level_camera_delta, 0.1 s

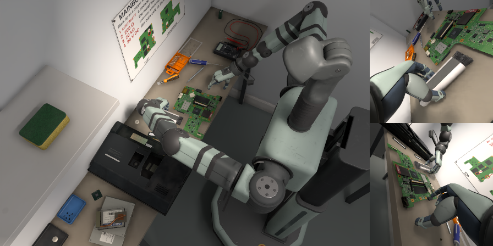R 106 1179 839, -26 96 -6, -95 -26 -18, 43, tips 13 1 104, 13 77 105, 5 37 62, -9 33 56. L -140 1200 721, -1 100 -1, -41 -2 -91, 41, tips 14 -10 105, 18 -64 105, 4 -64 105, -11 -63 102. Base. Camera 1971, -3 87 49, 100 4 0

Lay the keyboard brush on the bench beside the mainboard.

R500500500500500500499t500500500i500500500m500500500r500500500 L500500500500500500507t500504500i500494500m500494500r500494500 B500500500
